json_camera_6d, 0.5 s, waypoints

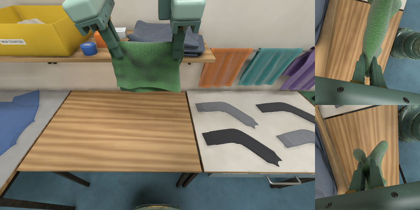R 47 -134 309, 0 52 85, 4 85 -52, 11. L -98 -137 310, 23 51 83, 3 85 -53, 10. Base. Head 0 48. Camera 671, 0 -67 -74
{"right": {"position": [0.047, -0.134, 0.309], "rotation": [0.999, -0.034, 0.018, 0.038, 0.853, -0.521], "gripper": 0.011}, "left": {"position": [-0.098, -0.137, 0.310], "rotation": [0.973, -0.143, -0.179, 0.028, 0.849, -0.528], "gripper": 0.010}, "base": [0.000, 0.000, 0.000], "head": [0.000, 0.836]}

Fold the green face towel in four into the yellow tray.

{"right": {"position": [0.046, -0.164, 0.277], "rotation": [0.999, -0.028, 0.022, 0.035, 0.853, -0.521], "gripper": 0.006}, "left": {"position": [-0.098, -0.167, 0.278], "rotation": [0.973, -0.143, -0.179, 0.028, 0.848, -0.529], "gripper": 0.006}, "base": [0.000, 0.000, 0.000], "head": [0.000, 0.836]}
